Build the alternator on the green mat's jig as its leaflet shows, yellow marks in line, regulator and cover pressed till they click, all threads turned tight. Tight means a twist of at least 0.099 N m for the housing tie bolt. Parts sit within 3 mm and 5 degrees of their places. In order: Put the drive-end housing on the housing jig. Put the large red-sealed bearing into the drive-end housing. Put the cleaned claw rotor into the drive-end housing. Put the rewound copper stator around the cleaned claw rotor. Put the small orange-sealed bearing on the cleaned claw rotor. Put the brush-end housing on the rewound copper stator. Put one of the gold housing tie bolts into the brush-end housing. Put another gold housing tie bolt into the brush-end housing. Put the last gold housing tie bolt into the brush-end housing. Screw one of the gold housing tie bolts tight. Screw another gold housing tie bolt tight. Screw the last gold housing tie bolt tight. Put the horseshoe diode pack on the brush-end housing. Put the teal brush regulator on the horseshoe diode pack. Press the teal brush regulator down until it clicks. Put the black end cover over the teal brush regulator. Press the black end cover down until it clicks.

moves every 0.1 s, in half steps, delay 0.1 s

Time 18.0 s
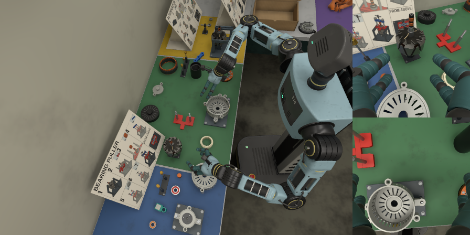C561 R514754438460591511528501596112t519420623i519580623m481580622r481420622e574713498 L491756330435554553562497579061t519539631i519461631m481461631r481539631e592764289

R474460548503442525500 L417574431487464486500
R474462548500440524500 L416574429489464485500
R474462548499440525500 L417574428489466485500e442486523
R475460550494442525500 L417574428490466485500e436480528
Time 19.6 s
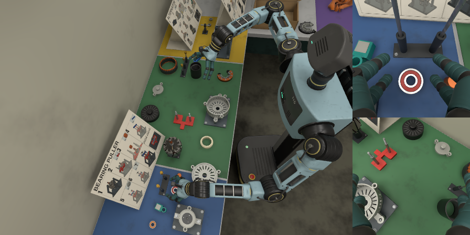C561 R503740454440574471457500590112t519420623i519580623m481580622r481420622e603704507 L461787304433572517524500597061t519539631i519461631m481461631r481539631e574758295

L502520499
hold
L502504499
hold
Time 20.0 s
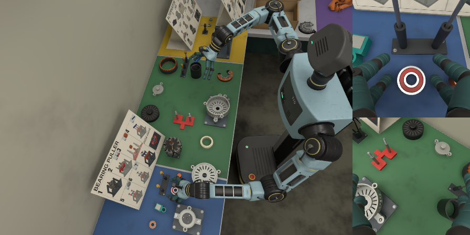C561 R503740454440574471457500590112t519420623i519580623m481580622r481420622e603704507 L461792303433572517524500597061t519539631i519461631m481461631r481539631e574759296

Lt500494500i500506500m500506500r500494500
Lt500496500i500505500m500505500r500495500
Lt500485498i500523496m500523496r500477496
Lt500495500i500505500m500505500r500495500
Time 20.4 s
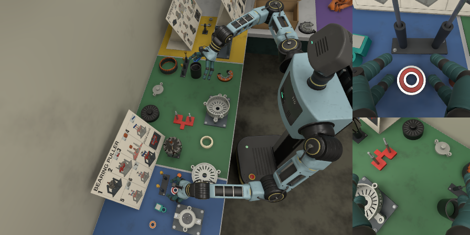C561 R503740454440574471457500590112t519420623i519580623m481580622r481420622e603704507 L461792303433572517524500597052t519534631i519466631m481466631r481534631e575759296

Lt500495501i500504501m500504501r500496501
Lt500494499i500510498m500513497r500486497
Lt500480494i500529489m500532489r500468489
Lt500474489i500539480m500543479r500457479
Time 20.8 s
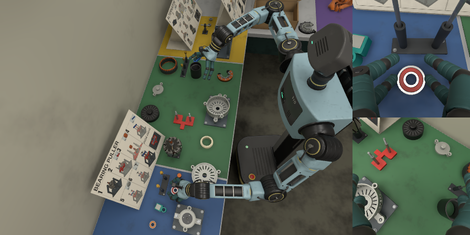C561 R503740454440574471457500590112t519420623i519580623m481580622r481420622e603704507 L461792303433572517524500597029t519524630i519479630m481472631r481528631e575759296

Lt500507502i500489503m500502500r500498500
hold
hold
hold
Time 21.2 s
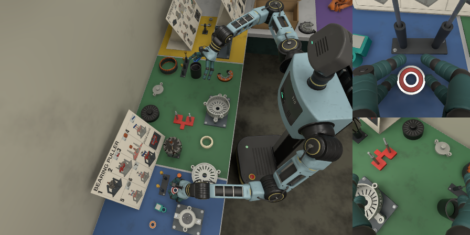C561 R503740454440574471457500590112t519420623i519580623m481580622r481420622e603704507 L461792303433572517524500597027t519524630i519481630m481471631r481529631e575759296

L502500499m500504500r500496500
Lm500505500r500495500
hold
L504482503m500506499r500494499
L505450506m500506499
